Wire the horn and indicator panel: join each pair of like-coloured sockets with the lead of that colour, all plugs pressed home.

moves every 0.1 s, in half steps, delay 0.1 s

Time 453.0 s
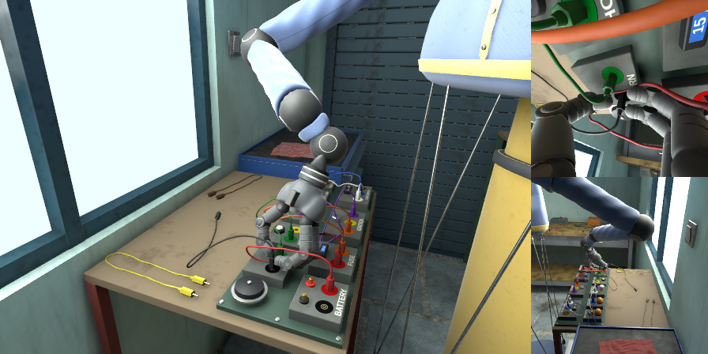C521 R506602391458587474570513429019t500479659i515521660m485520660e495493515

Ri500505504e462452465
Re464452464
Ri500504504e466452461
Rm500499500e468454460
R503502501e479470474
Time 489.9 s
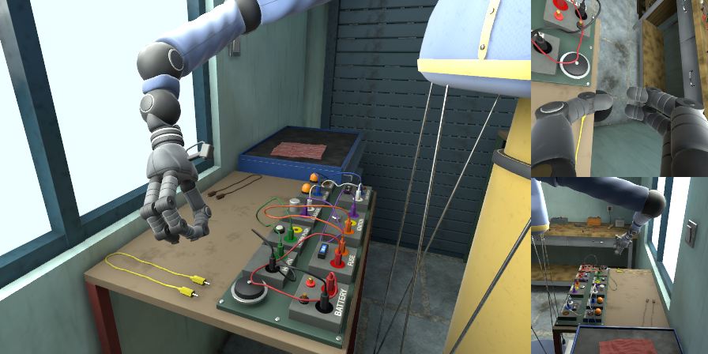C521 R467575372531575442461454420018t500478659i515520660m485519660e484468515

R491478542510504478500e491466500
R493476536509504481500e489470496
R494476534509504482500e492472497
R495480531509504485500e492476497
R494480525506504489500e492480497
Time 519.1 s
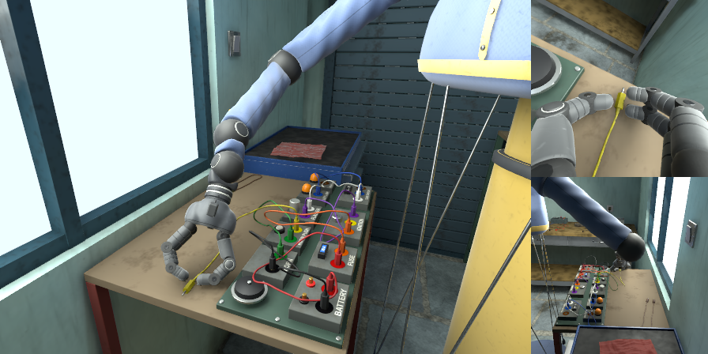C521 R463611383476572435404475508018t500479659i515519660m485520660e518511536

hold
R502502499
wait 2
Rt500504500i500495500m500495500
hold
Rt500504500i500495500m500495500
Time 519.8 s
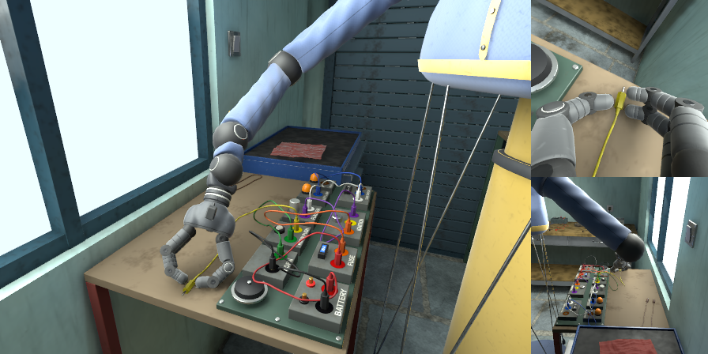C521 R463612383476572435403476508016t500480659i515519660m485519660e518511536

R504502498t500504500i500495500m500495500
Ri500495500m500495500
Rt500503500i500495500m500495500
Rt500504500i500495500m500494500
Rt500504500
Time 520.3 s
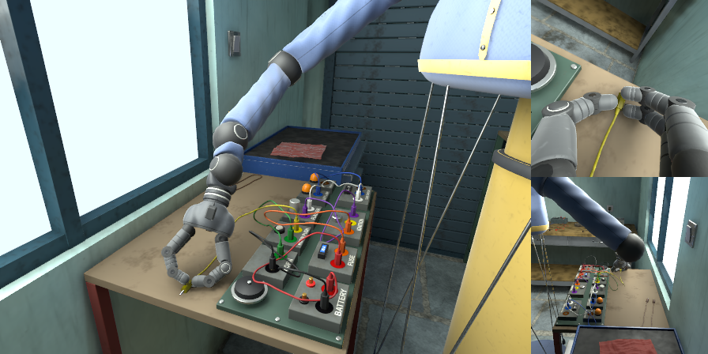C521 R462612383475572435404475508004t500486659i515510660m485516661e518511536

Rt500503498i500497498m500496498
Rt500510492i500492494m500489494
Rt500517486i500487491m500483490
Rt500519485i500487491m500480488
Rt500519486i500490494m500478488
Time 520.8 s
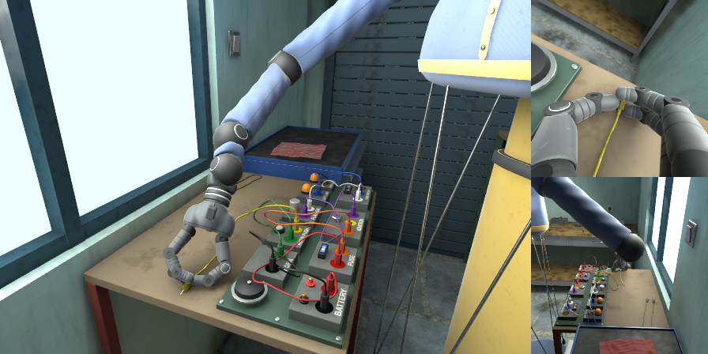C521 R462612383476572435404475508000t500489657i515501656m485517661e518511536

Rm500477488
Rt500518488
Ri500491494m500476487
hold
R504494498
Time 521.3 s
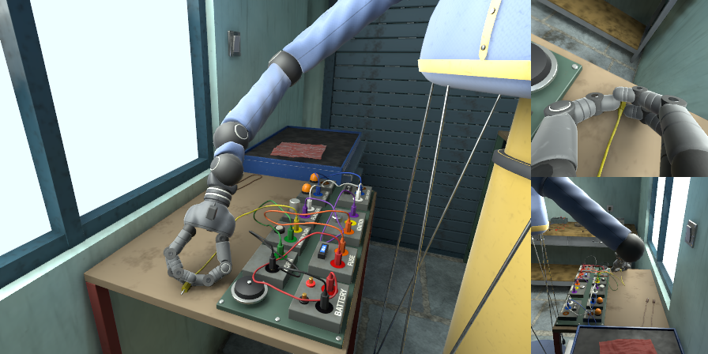C521 R462612383475572435404475508000t500489657i515500656m485518661e518511536

R504476500
R510448502t500518488i500491494e493474519
R519422509501498502500t500515491i500494496m500479489e493460532
R534408517501494511500t500512493i500496498m500482491e505458548
R552406527501486522500t500509495i500498499m500484492e520458563
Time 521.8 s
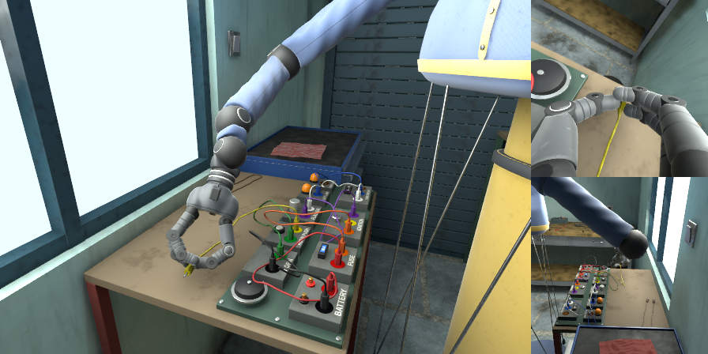C521 R466596385474571435404471506000t500489658i515500657m485517662e518504544

R567416535504478533500t500511493i500496498m500482491e533462571
R573430539508474541500t500514491i500494496m500481489e542466571
R578446539510472546500t500516489i500493495m500479488e551476567
R582456539514470549500t500518487i500491493m500477486e557482566
R585466540516470550500t500520485i500490492m500476485e561486560
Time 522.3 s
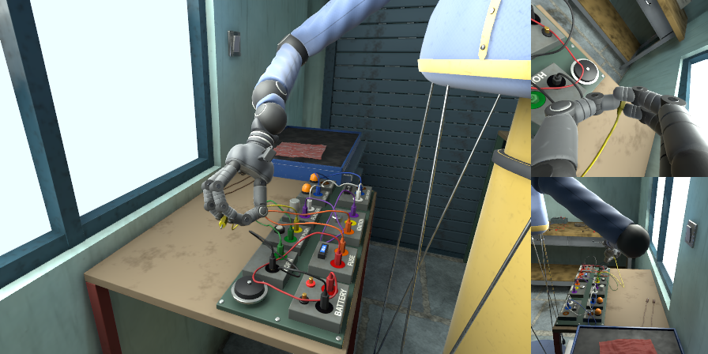C521 R486578396464565433424438481000t500489659i515500657m485517662e530496562

R581472542522470552500e564490556
R582480544525470550500i500489493m500475485e563494550
R578486541525472546500e560498545
R573490539526474543500e550496536
R570494536530474541500e544498528
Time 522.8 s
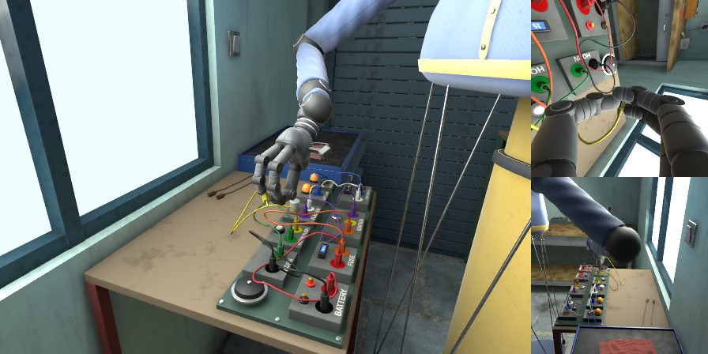C521 R507573408454562437466422448000t500489659i515499657m485517662e545494574

R565496536531476539500e548506524
R564498534531476534500
R561500531532478531500
R560502530534480531500
R557504529535480528500
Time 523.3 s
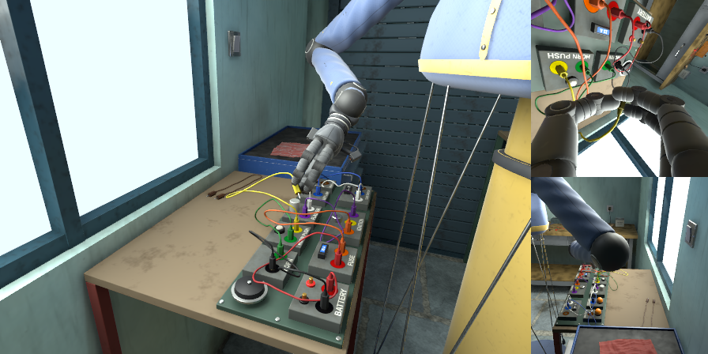C521 R524573419447565445505437422000t500489659i515499657m485517662e558499578

R555506528533480524500t500520486i500490492m500474484
R552508527532480522500e550532499
R552508527534482522500e552540494
R549510526534482522500e559548488
R552514527535482519500e566552485
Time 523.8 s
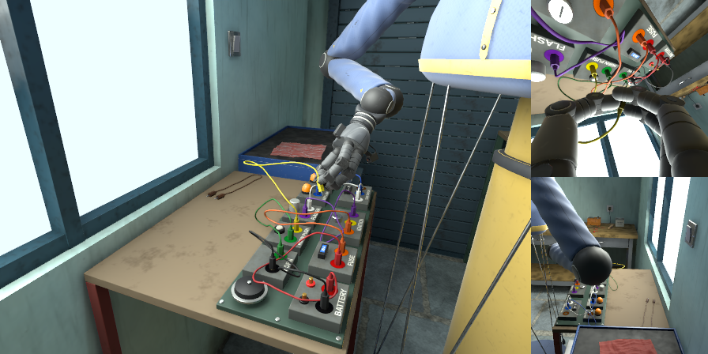C521 R538575428444569455532468411000t500489659i515499657m485517662e572509577

R555518528537482518500e572558480
R557524529539482517500
R563538532542480516500
R568552537543480513500
R557562529533486509500e583530488
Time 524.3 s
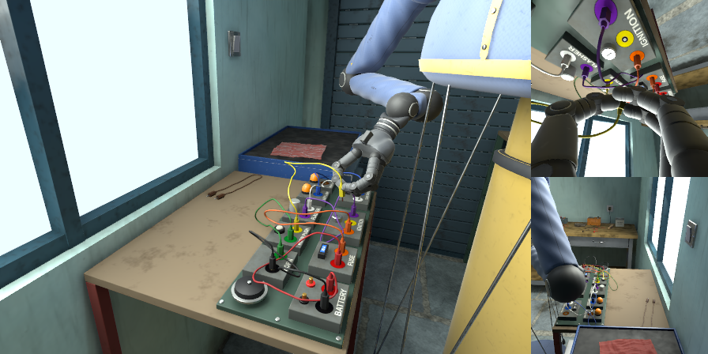C521 R554584438442575470552506415000t500489659i515499657m485517662e593524571

R538564515516494506500e574508503
R520546506t500521484m500476486e551496510
R507520501e528492509
R502506499t500520485i500491493m500477487e519490507
R501504497t500517488i500493495m500479489e514490507
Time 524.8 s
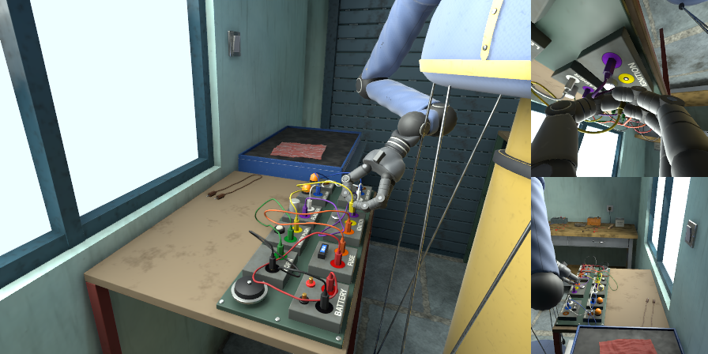C521 R559594440440576474554514417000t500490659i515499657m485517662e605526571

Rt500514491i500496497m500482491e508490507
Rt500511493i500498498m500485493
Rt500510493
hold
hold
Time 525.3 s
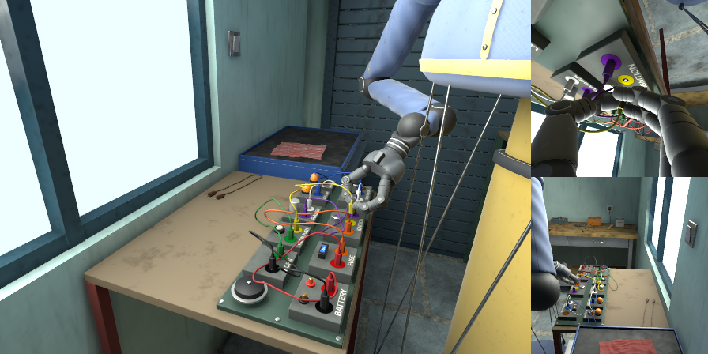C521 R559595440440576474554513417000t500489659i515500658m485517662e608525572

hold
hold
hold
hold
R504502498499502503500
R505508497498504505500
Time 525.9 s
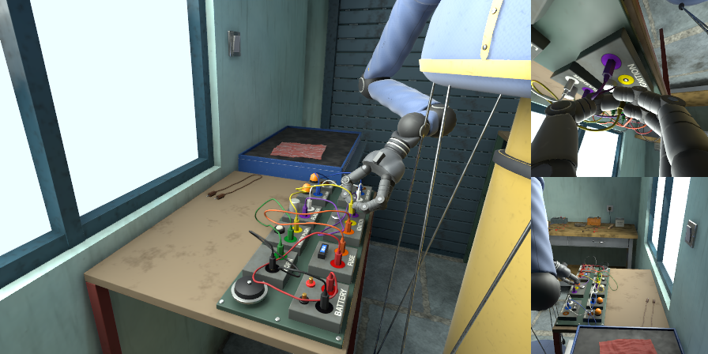C521 R559595440440576473554513417000t500489659i515500658m485517662e608526572

R507510497496504506500
R506508499
R504508500
R502508499
R501506497
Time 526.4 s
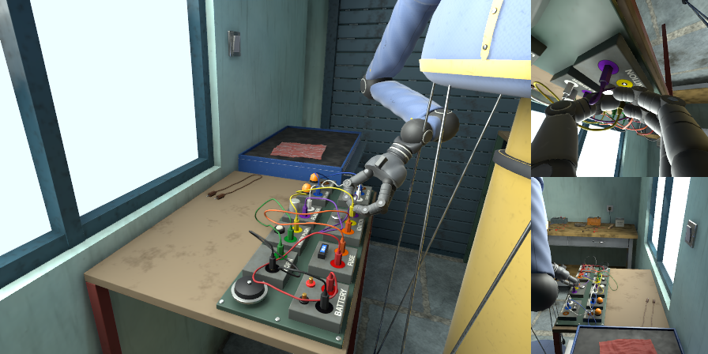C521 R560598440437573473552513415000t500489659i515500658m485517662e609526571

Rt500513492i500496497m500483492
R503502497t500515490i500494496m500481491
Rt500514490m500482491
R501502497t500511493i500497498m500485493
R502502499t500513491i500495497m500483491
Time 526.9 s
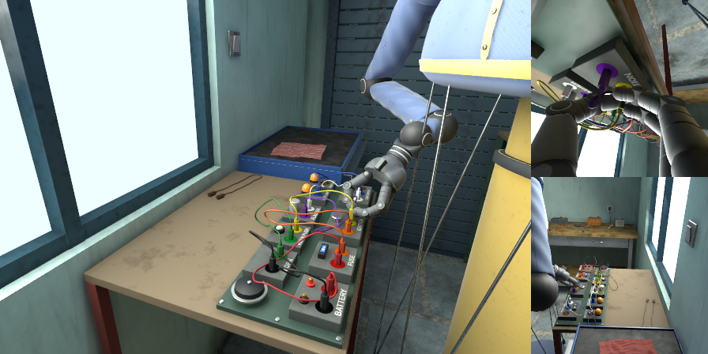C521 R560599440437573473552513415000t500489659i515500658m485517663e609526571

R502498499i500496497
Rt500514490i500495496m500482491
hold
hold
hold
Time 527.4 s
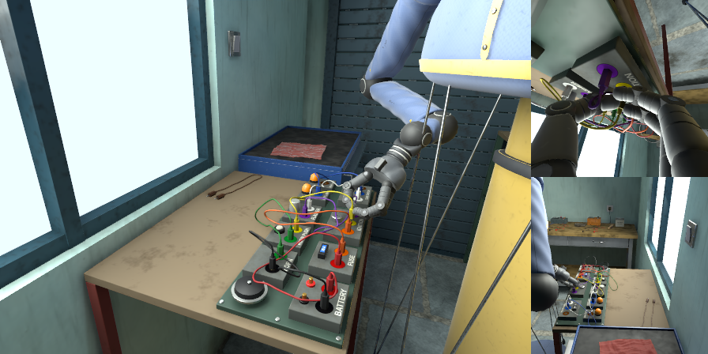C521 R560599440437573473552513415000t500489659i515500658m485517663e609526571

hold
Rt500513491i500495497m500483491
Rt500511493i500497498m500485493
hold
R503500497499500503500
R503500497497502503500
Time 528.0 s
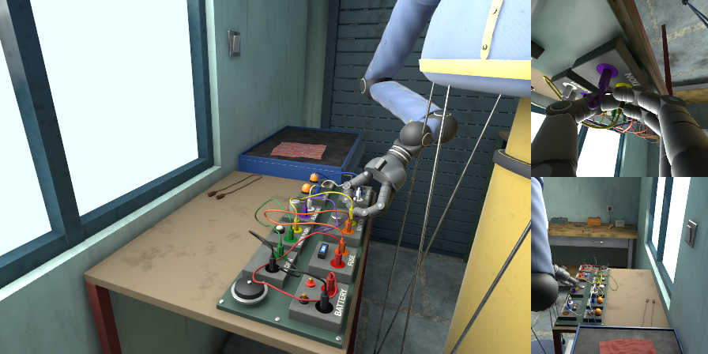C521 R560599440437573473552513415000t500489659i515500658m485517663e609526571

Rt500512492m500484492
Rt500514490i500495496m500482490
R501502497t500515490i500494496
Rt500514491m500482491
R501498497t500516489i500493495m500480490
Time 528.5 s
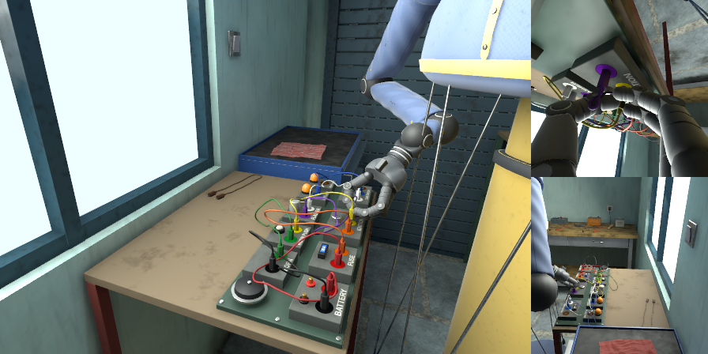C521 R560599440436572473551513415000t500489659i515500658m485517663e610526571

Rt500517488i500492495m500480489
hold
R502498499m500479489
hold
hold
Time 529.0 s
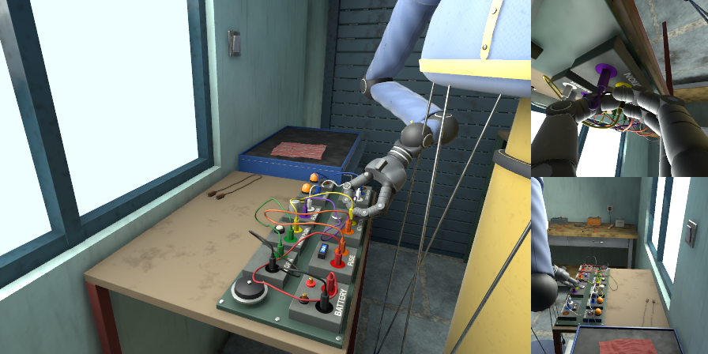C521 R560599440436572473551513415000t500489659i515499658m485517663e610526571

Rt500516489i500493495m500480489
Rt500513491i500496497m500483491
R501498497502498499500t500511493i500497498m500485493
R502498499
R503498501
R504500500
hold
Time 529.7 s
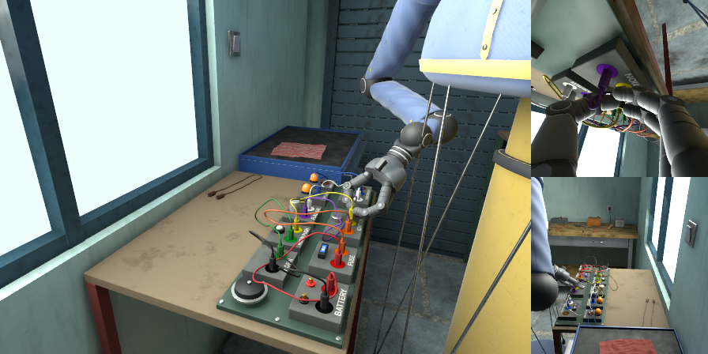C521 R560599440437573473552513415000t500489660i515499658m485516663e609525572

R502500499t500513492i500496497m500484492
R502502499t500515490i500495496m500482491
Rt500517488i500493494m500480489
R501498497t500519486i500491493m500478487
Rt500520485i500490493m500477487
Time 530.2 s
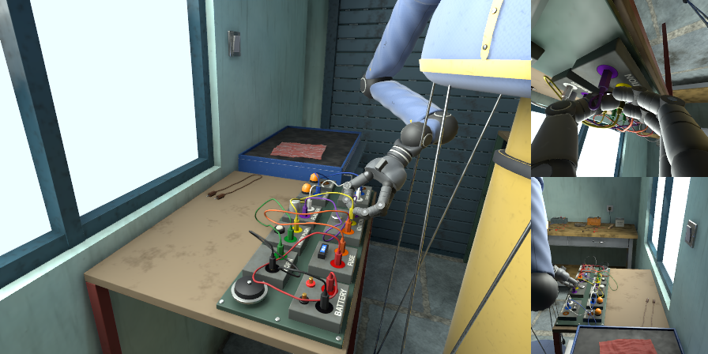C521 R560599441437572473552513415000t500489659i515499658m485517663e609525572

hold
R502498499
Rt500520485
hold
hold
Rt500517488i500493495m500480489
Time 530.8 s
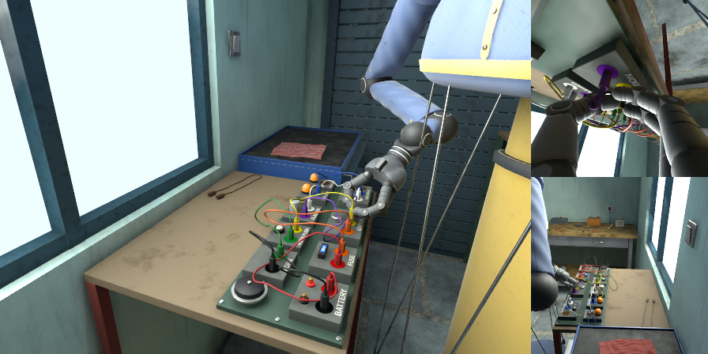C521 R560599441437573473552513415000t500490659i515499658m485517663e609525572

R501498497500502500500t500513491i500496497m500483491
Rt500511493i500497498m500484492
R497498495
hold
R498500496
hold
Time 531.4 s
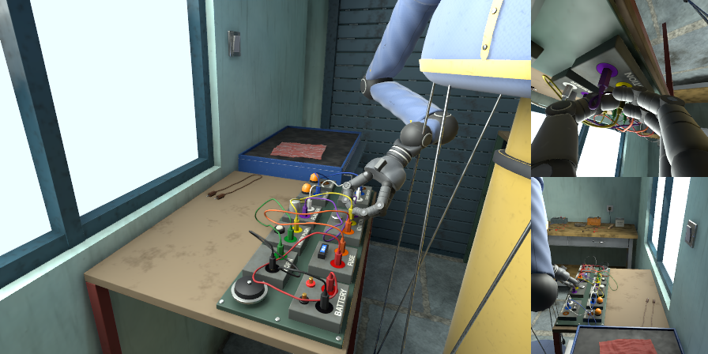C521 R560599440437573473551513415000t500489660i515499658m485517663e609526571

R501500497
hold
R502502499t500512492i500497497
Rt500514490i500495496m500483491
Rt500516489i500493495m500481490
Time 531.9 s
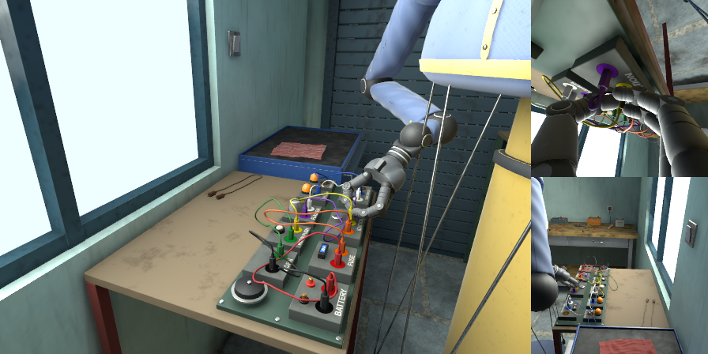C521 R560600440437573473551513415000t500489660i515499658m485517663e609526571

R501502497t500518487i500492494m500479488
Rt500520485i500490493m500477487
R503502497t500522483i500488491m500475485
R503504497
R501498497
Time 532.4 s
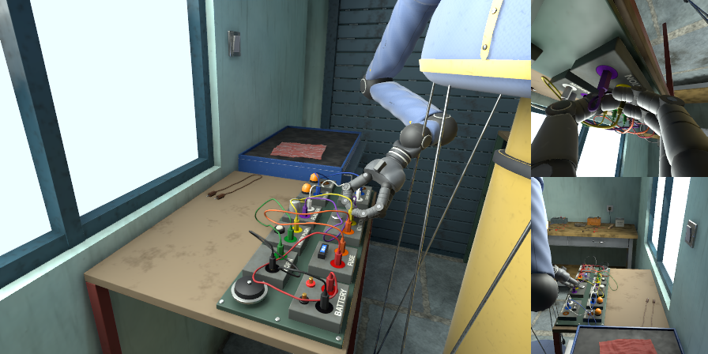C521 R560600440437573473551513415000t500490659i515499658m485517663e609526571

hold
hold
hold
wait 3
R503500497t500519486i500492493m500478487
R503502497t500516489i500494495m500480489
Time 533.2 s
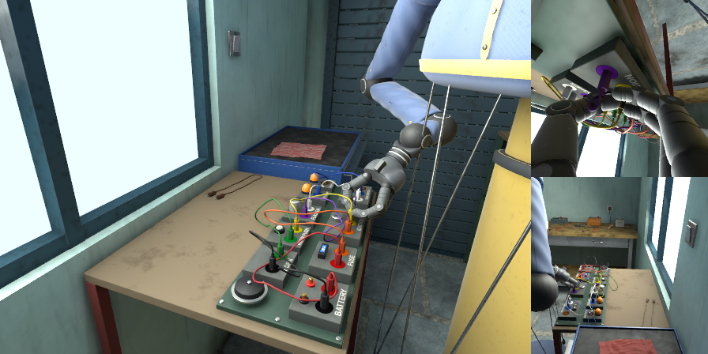C521 R560600440437573473551513415000t500490659i515499658m485517663e609526571

R503504497t500512492i500497497m500483491
R501506497501500497500t500514490i500495496m500482490
R501508497t500516489i500494495m500480489
R500506496501500497500t500518487i500492494m500478488
R503504497503500497500t500520485i500490492m500476486
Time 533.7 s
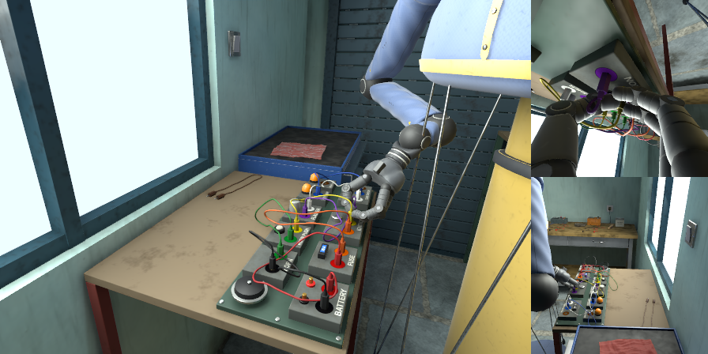C521 R560601440438574474551513415000t500490659i515499658m485517663e609526571

R503504497502500495500t500522483i500489491m500475485
R501506497502500495500
R501508497502500495500
R501510497502500495500
R501510497502500495500
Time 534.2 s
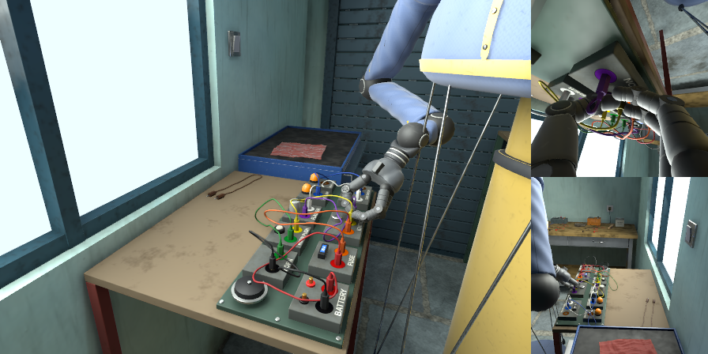C521 R560602440441577475552512415000t500490659i515499657m485517663e608527571

R500506496503500497500
hold
hold
R501506497
R501508497499500498500
R501510497501500497500
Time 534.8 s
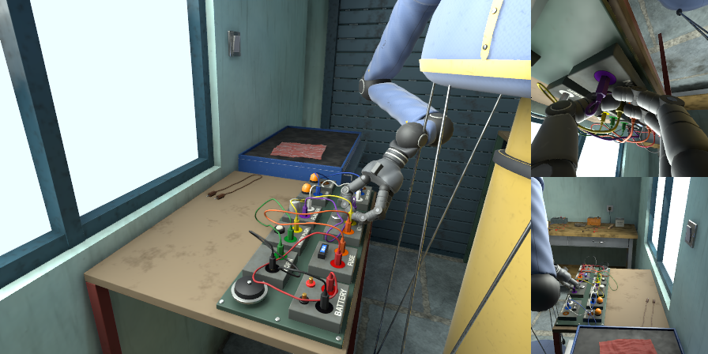C521 R560603440443578476552512415000t500490659i515499657m485517663e607527571

R501510497501500497500
R499508498501500497500
hold
R501508497
hold
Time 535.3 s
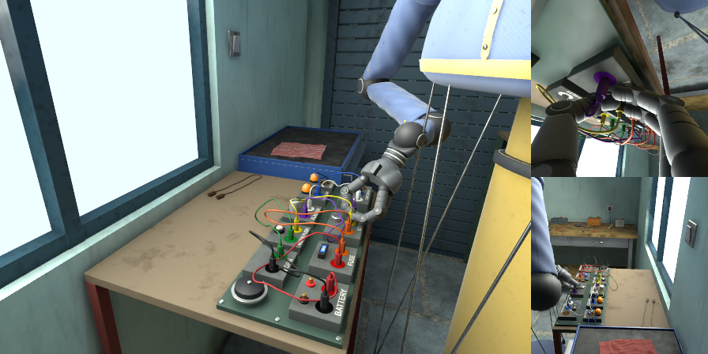C521 R560603440444579476552511416000t500490659i515499657m485517663e607527570

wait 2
Re512492508
Re532492507
Re539492508
R500508496e538494507
Re540494506
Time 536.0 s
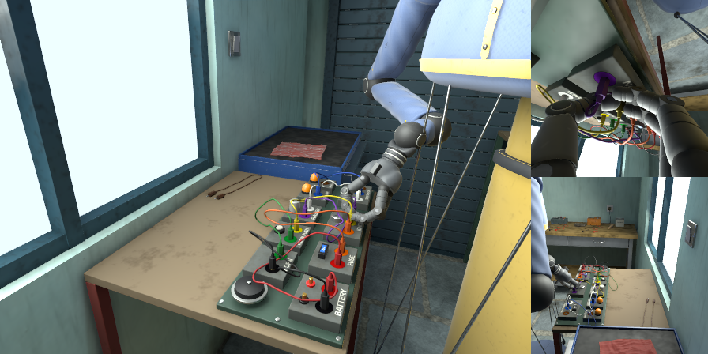C521 R560603440444580476552511416000t500490659i515499657m485517663e615526571

Re540492506
Re541494503
Re541494503
Re541492503
Re542492500
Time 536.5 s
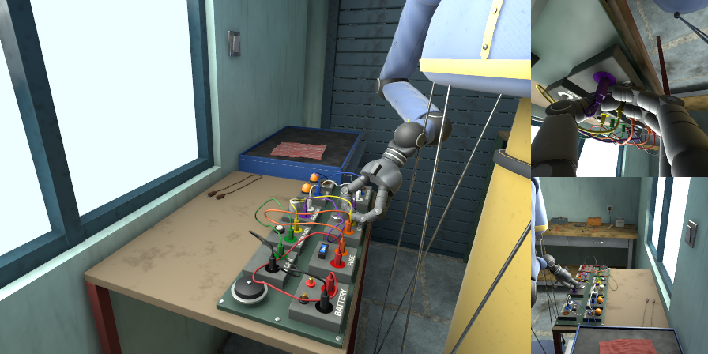C521 R560603440444580476552511416000t500490659i515498657m485517663e628526570

Re541494499
Re541494499
Re543494498
Re544492495
R499506494e543494493
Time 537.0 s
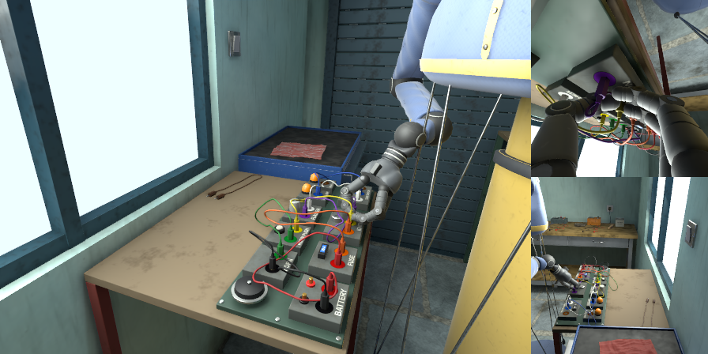C521 R560603441444580476552511416000t500490659i515498657m485517663e638526568

Re545494492
Re547494492
Re546494490
Re545494488
Re546494485
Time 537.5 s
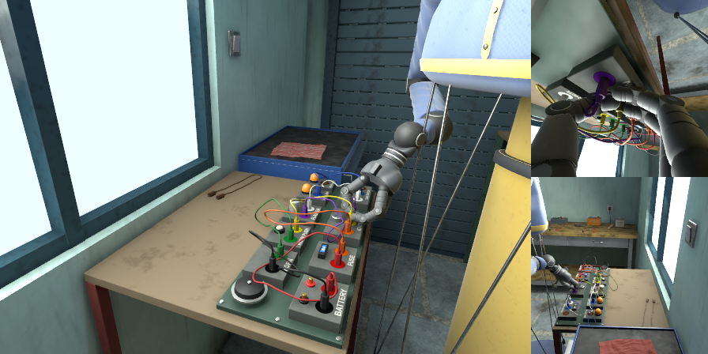C521 R560603441444580476552511416000t500490659i515498657m485517663e654525563

Re548494484
Re547494483
Re548494480
Re547494478
Re548496475
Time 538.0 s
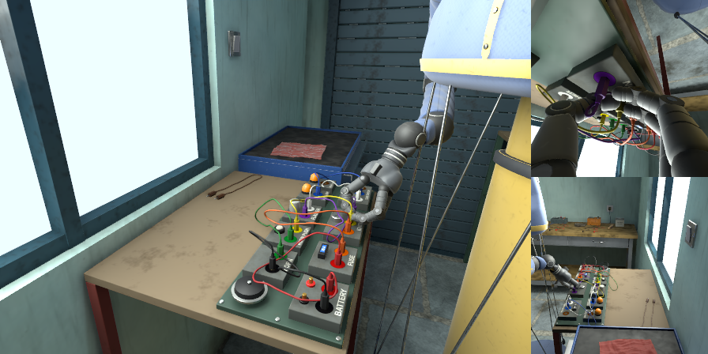C521 R560603441445580476552511416000t500490659i515498657m485517663e669524556

R497506493e547496474
Re548496471
Re549496468
Re548496467
Re548496465
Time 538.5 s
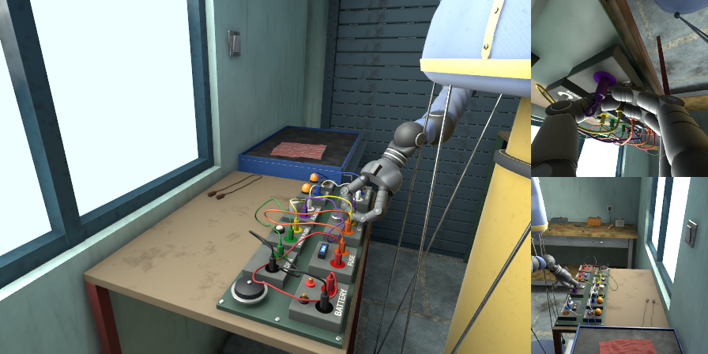C521 R560603441445580476552511416000t500490659i515498657m485517663e683524546

Re546496461
Re545496459
Re544496457
Re543496454
Re542496452
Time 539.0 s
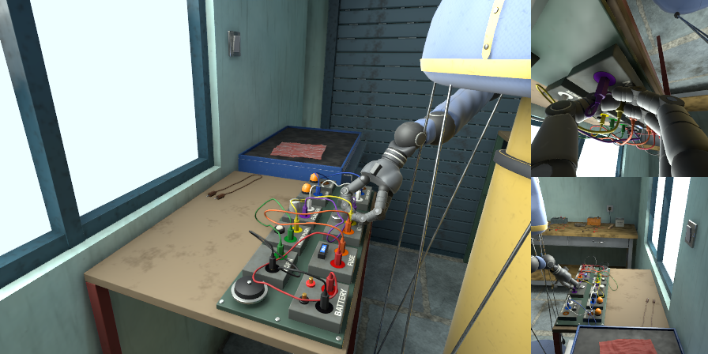C521 R560604441445580477552511416000t500490659i515498657m485517663e693523535

Re541496450
Re538498449
Re537498446
Re536496444
R494504492e534498440
